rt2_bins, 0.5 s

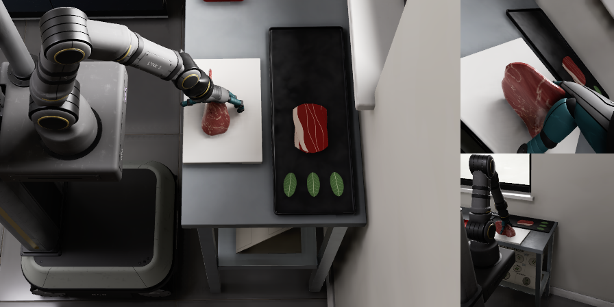R 383 79 36, -28 -2 -96, 96 6 -28, 81, tips 13 -26 94, 18 105 94, 4 111 92. Base. Camera 465 -720 1707, -2 38 -93, 100 1 -2

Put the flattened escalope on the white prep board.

0 128 128 130 128 128 128 0 128 128 128 128 128 128 128 127 129 128 128 128
